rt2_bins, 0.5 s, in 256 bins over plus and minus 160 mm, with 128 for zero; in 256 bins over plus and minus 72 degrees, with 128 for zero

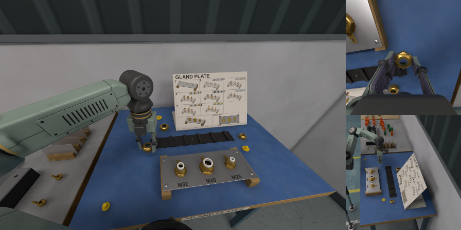R 552 48 963, 1 1 -100, 17 99 1, 38. Base. Camera 243 -11 1323, 81 -11 -58, -13 -99 0

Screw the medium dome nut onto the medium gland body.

0 78 71 153 129 128 220 185 128 128 128
